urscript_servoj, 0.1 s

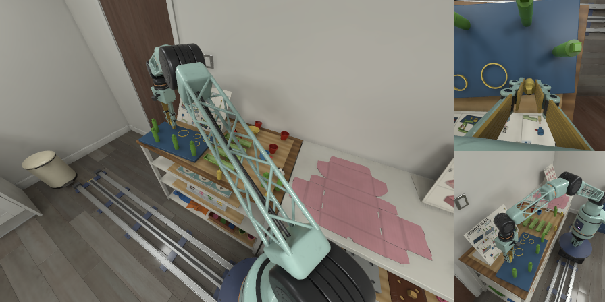R joints -13 61 47 0 72 -110, 1055 231 87, 0 -1 -100, 84 55 -1, 26. Torso joints 31. Base. Head -20 43. Camera 58 182 666, 69 -25 -68, -34 -94 0
servoj([-0.2235, 1.0704, 0.8225, -0.0053, 1.2530, -1.9279])
rq_move(217)
set_torso([0.031])
set_base([0.000, 0.000, 0.0000])
set_head([-0.3478, 0.7521])

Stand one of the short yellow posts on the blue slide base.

servoj([-0.2237, 1.0724, 0.8327, -0.0062, 1.2389, -1.9273])
rq_move(225)
set_base([0.000, 0.000, 0.0001])
